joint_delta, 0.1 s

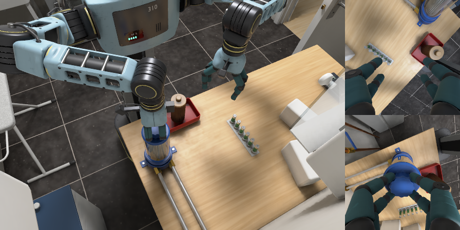R joints 127 32 -115 93 -60 85 75, 481 -130 221, 0 0 -100, -93 37 0, 25, tips 19 -21 130, 19 20 131, -19 19 130, -19 -20 130. L joints 106 38 -81 100 -76 97 -77, 461 102 253, 9 -12 -99, -80 -60 0, 74, tips 19 45 131, 19 -45 131, -19 -45 131, -19 45 131. Torso joints 727. Base. Camera 786 -240 830, -45 25 -86, 47 88 1

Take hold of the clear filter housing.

R540482444496539471847485t499524490i500462478m500464479r500538478 L500499500499500500500501t500500500i500500500m500500500r500500500 B500500500
